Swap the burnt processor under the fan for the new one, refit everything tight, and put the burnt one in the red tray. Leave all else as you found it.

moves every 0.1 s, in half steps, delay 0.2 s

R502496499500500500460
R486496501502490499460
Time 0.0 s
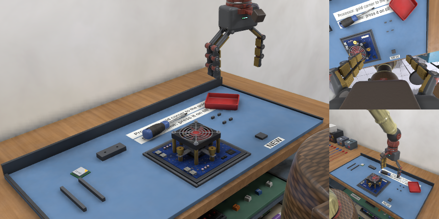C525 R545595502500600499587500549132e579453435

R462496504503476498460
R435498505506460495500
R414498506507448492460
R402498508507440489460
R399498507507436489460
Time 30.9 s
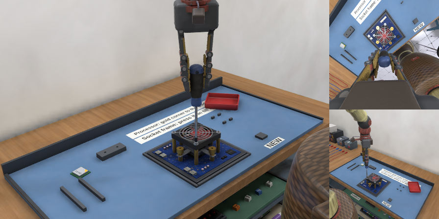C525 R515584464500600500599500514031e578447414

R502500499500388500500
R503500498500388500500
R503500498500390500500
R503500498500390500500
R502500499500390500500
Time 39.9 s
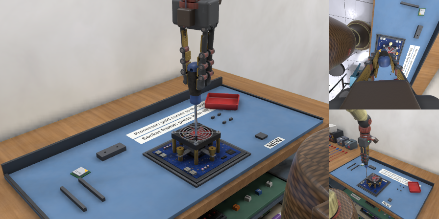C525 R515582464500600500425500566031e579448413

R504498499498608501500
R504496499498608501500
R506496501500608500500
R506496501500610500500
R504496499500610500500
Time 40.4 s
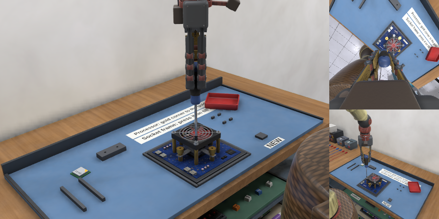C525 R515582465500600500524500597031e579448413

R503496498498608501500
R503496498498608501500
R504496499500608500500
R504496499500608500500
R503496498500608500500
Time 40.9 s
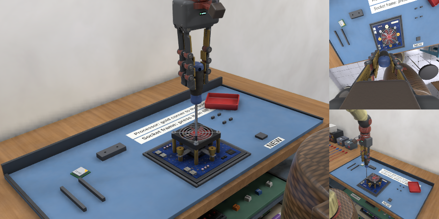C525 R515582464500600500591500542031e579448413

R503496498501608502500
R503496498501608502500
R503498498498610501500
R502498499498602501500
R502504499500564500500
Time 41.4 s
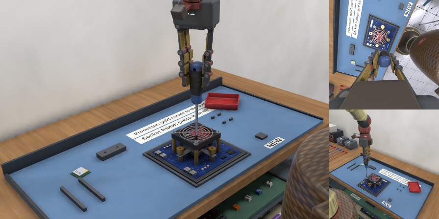C525 R516582464500600500585500447031e580447412

R502508499500516500500
R503506498500460500500
R504500499500416500500
R504500499500396500500
R503500500500392500500
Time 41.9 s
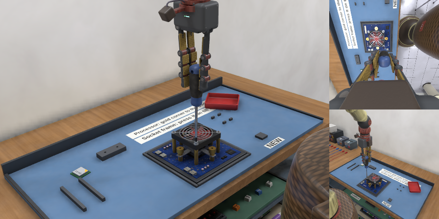C525 R515584464500600500574500433031e579448413

R503500500500390500500
R503500500500390500500
R503500500500390500500
R503500500500390500500
R502500499500390500500
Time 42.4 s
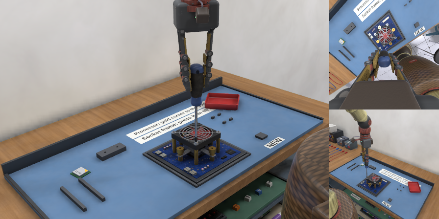C525 R515584464500600500597500524031e579448413

R503500498500390500500
R503500498500390500500
R503500498500390500500
R502500499500390500500
R502500499500390500500
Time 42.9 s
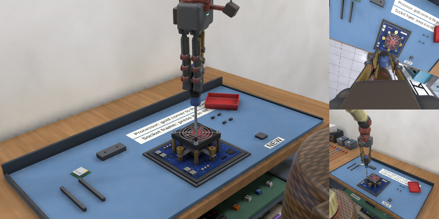C525 R515584465500600501533500594031e579448413

R503500498500390500500
R503500498500390500500
R503500498502390499500
R503500498502390499500
R505500496500390500500
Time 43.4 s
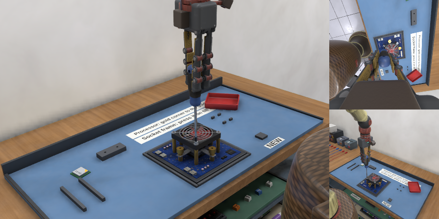C525 R515584465500600500439500579031e579448413

R505500496500390500500
R505500496502388499500
R505500496502388499500
R504500499500390500500
R504500499500398500500
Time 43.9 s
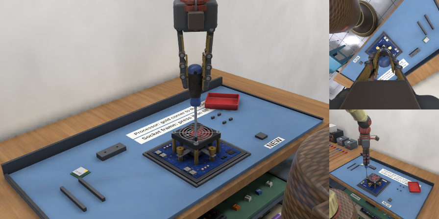C525 R515584464500600500400500491031e579448413

R504500499500434500500
hold
hold
hold
R503492498500498500500
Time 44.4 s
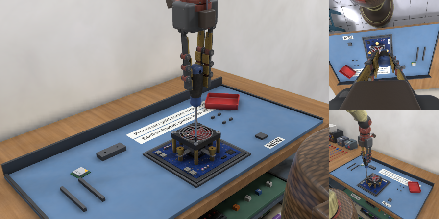C525 R515584464500600500422500438031e579448413

R503486498500506500500
R503486498500544500500
R503492500500586500500
R503496500500606500500
R501498502500610500500
R503496500500612500500
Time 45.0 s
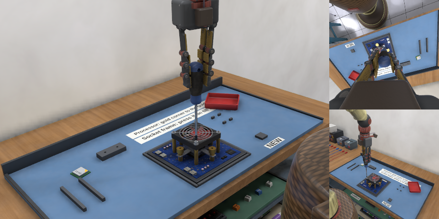C525 R515582464500600500403500474031e579448413

R503496500500612500500
R503496500501612502500
R503498500500604500500
R504504499498566501500
R503508500498516501500
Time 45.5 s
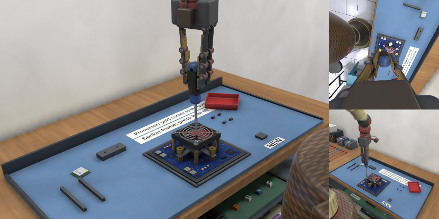C525 R515582464500600500421500561031e579448413

R503506500500458500500
R503500498502414499500
R505500496502394499500
R505500496500388500500
R503500498500386500500
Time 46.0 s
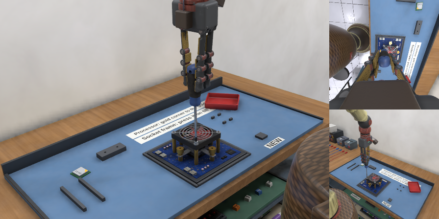C525 R515584464500600500420500560031e579448413

R503500498500388500500
R505500496502388499500
R505500496500394500500
R506500498500432500500
R504500499500474500500
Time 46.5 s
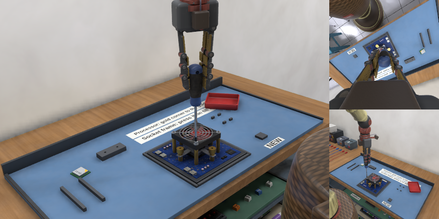C525 R515584464500600500407500463031e579448413

hold
hold
R503492498
R503484498500506500500
R504478499500544500500
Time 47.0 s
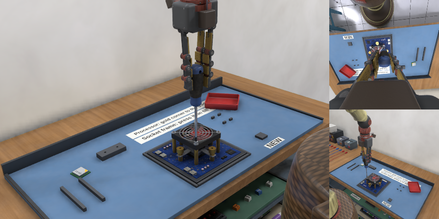C525 R515584464500600500422500437031e579448413

R504478502500586500500
R504480505500606500500
R503484510500610500500
R503490513498610501500
R502492516498610501500
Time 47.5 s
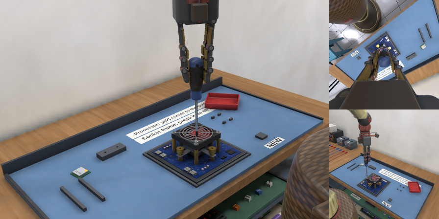C525 R515579465500600500400500494031e581447412

R505494519500608500500
R505496519502608499500
R505496519500610500500
R503496520501610502500
R504496522501610502500
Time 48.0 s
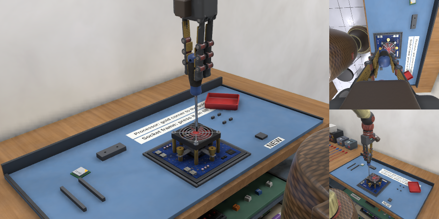C525 R515579470500600500441500581031e580447414

R505496519500610500500
R505496519500610500500
R505496519500610500500
R504496522501610502500
R504496522500610503500
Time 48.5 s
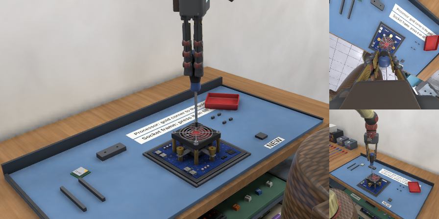C525 R516579475500600500537500593031e578448416

R503496520498610501500
R505496519500610500500
R503496520500610500500
R503496520501610502500
R505496519501610502500
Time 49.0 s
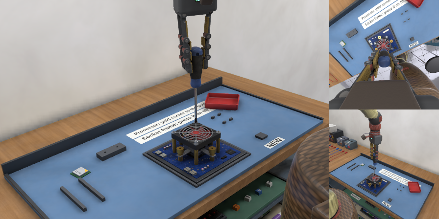C525 R516579481500600500598500518031e577449419

R506498521500608500500
R506496521498608501500
R503496520501610502500
R503496520501610502500
R505496519500610500500
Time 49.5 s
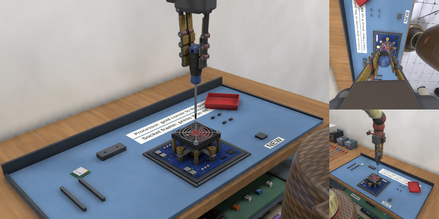C525 R516579487500600500560500420031e575450423

R505498519500610500500
R504500518500610500500
R503502513501610502500
R505506509501602502500
R505508504501564502500
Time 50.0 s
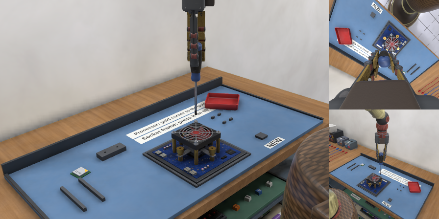C525 R517579492500600500474500403031e574451425

R503508500500524500500
hold
R503498500500500500500
hold
R504496499
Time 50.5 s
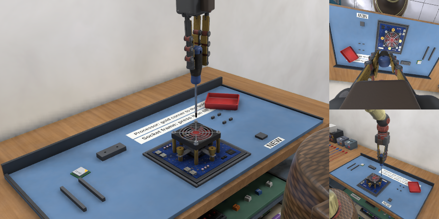C525 R517581493500600500440500420031e573452427

R503498498
R502504499
R502512499
R503514500
R504510499
